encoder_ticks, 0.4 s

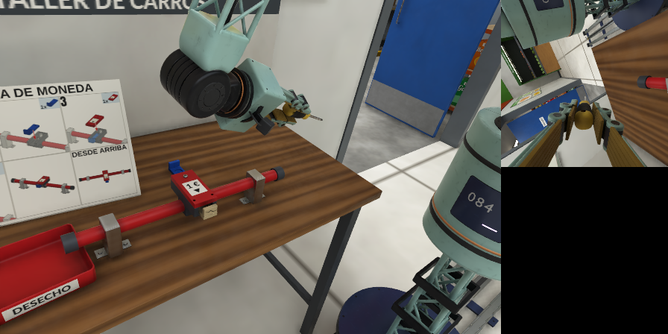R joints 26 55 104 -34 84 112, 413 -392 1088, -90 -17 -39, 42 -48 -77, 32. Torso joints 286. Base. Camera 980 128 1420, -55 -63 -55, -80 59 12
2342,2679,3236,1665,3000,3320,32,286,0,0,2048

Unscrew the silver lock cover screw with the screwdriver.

2401,2568,3201,1797,2893,3449,0,286,0,0,2048
